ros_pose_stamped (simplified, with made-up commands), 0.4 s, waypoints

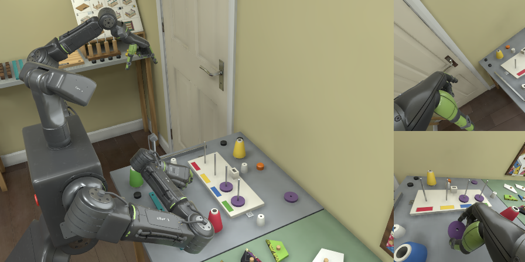R 391 64 60, 23 38 -90, 86 -50 0, 28, tips 16 16 124, 15 75 125, 6 44 67, -9 41 59, -21 39 54. L 411 453 370, 0 0 -100, -100 0 0, 72, tips 15 12 123, 15 -106 124, 6 -44 74, -10 -40 66, -21 -39 60. Base. Camera -3 -930 978, 35 76 -55, 90 -44 -3
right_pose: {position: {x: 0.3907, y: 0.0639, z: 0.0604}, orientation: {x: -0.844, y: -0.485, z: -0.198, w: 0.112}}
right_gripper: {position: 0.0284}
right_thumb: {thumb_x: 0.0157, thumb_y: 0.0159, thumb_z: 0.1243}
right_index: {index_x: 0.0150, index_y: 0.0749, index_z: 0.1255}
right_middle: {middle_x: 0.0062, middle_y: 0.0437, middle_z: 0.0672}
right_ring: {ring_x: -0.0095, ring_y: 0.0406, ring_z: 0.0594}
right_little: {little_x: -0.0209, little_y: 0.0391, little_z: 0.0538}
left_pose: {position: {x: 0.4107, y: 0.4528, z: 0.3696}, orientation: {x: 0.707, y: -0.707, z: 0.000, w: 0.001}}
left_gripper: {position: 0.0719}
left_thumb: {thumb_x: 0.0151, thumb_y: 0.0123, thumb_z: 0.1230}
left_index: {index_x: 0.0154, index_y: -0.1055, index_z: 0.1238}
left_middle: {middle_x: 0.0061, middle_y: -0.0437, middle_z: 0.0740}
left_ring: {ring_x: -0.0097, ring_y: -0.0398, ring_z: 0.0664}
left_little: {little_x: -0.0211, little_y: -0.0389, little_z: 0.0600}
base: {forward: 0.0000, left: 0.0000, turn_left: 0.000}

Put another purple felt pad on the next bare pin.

right_pose: {position: {x: 0.4672, y: 0.0717, z: 0.1229}, orientation: {x: -0.869, y: -0.437, z: -0.208, w: 0.103}}
right_gripper: {position: 0.0139}
right_thumb: {thumb_x: 0.0160, thumb_y: 0.0281, thumb_z: 0.1225}
right_index: {index_x: 0.0162, index_y: 0.0630, index_z: 0.1236}
right_middle: {middle_x: 0.0062, middle_y: 0.0442, middle_z: 0.0632}
right_ring: {ring_x: -0.0105, ring_y: 0.0416, ring_z: 0.0569}
right_little: {little_x: -0.0208, little_y: 0.0401, little_z: 0.0521}
left_pose: {position: {x: 0.4114, y: 0.4528, z: 0.3694}, orientation: {x: 0.707, y: -0.707, z: 0.000, w: 0.001}}
left_gripper: {position: 0.0718}
left_thumb: {thumb_x: 0.0150, thumb_y: 0.0119, thumb_z: 0.1231}
left_index: {index_x: 0.0153, index_y: -0.1056, index_z: 0.1239}
left_middle: {middle_x: 0.0059, middle_y: -0.0435, middle_z: 0.0747}
left_ring: {ring_x: -0.0098, ring_y: -0.0397, ring_z: 0.0661}
left_little: {little_x: -0.0205, little_y: -0.0383, little_z: 0.0605}
base: {forward: 0.0001, left: 0.0001, turn_left: 0.000}
